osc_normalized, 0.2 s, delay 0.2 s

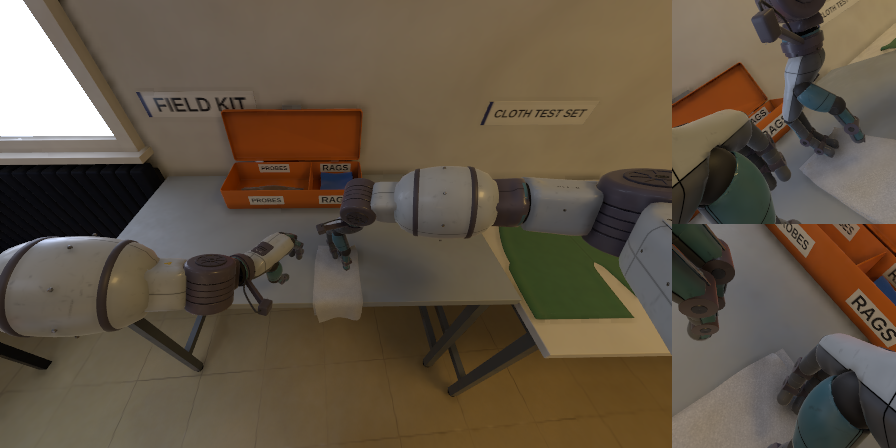R 640 -16 854, -28 -11 -95, 88 37 -31, 45, tips 21 26 153, 30 91 154, 6 91 155. L 579 124 907, 30 -14 -94, -86 39 -33, 45, tips 22 -25 153, 30 -91 154, 6 -91 154. Base. Head 0 45. Camera 196 0 1448, 71 0 -71, 0 -100 0

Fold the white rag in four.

[0.000, 0.000, -0.015, 0.000, 0.000, 0.000, 0.24, 0.000, 0.000, 0.000, 0.000, 0.000, 0.000, 0.000, 0.000, 0.000, 0.000, 0.000, 0.000, 0.000, 0.000, 0.000, 0.23, 0.000, 0.000, 0.000, 0.000, 0.000, 0.000, 0.000, 0.000, 0.000, 0.000, 0.000, 0.000, 0.000, 0.000]
